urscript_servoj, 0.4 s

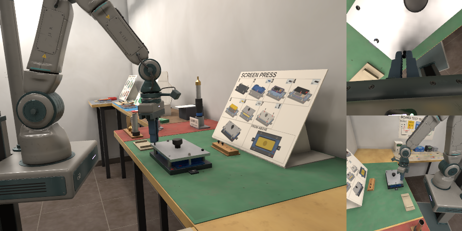R joints -3 11 1 134 -1 35 -154, 403 23 67, 0 -1 -100, -36 -93 0, 7. Torso joints 443. Base. Camera 431 -882 283, 4 99 -16, 100 -5 -6
servoj([-0.0596, 0.1986, 0.0141, 2.3362, -0.0178, 0.6026, -2.6868])
rq_move(239)
set_torso([0.443])
set_base([0.000, 0.000, 0.0000])

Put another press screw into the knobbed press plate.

servoj([-0.0561, 0.2090, 0.0162, 2.3371, -0.0159, 0.5930, -2.6900])
rq_move(254)
set_base([0.000, 0.000, -0.0002])
